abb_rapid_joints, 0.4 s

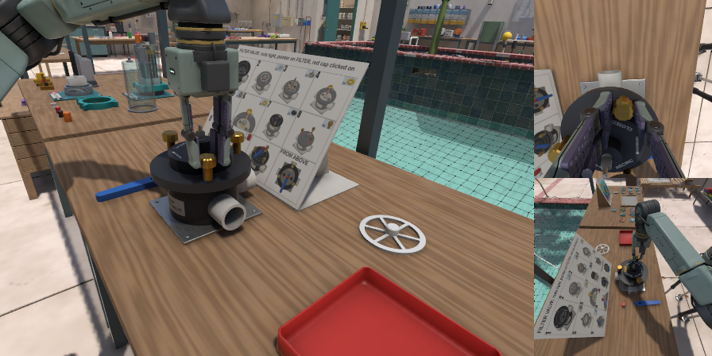R joints -56 117 65 111 55 101 -151, 604 -63 146, 0 0 -100, -100 5 0, 29. Torso joints 568. Camera 395 -466 331, 56 69 -45, 79 -62 3
MoveAbsJ [-55.7,117.3,65.0,110.7,55.1,101.0,-151.5], vmax, fine, tool0;
g_MoveTo 28.9;
Set_torso [567.6];

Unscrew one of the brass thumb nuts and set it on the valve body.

MoveAbsJ [-51.6,109.8,60.8,110.8,59.7,108.0,-106.7], vmax, fine, tool0;
g_MoveTo 37.4;
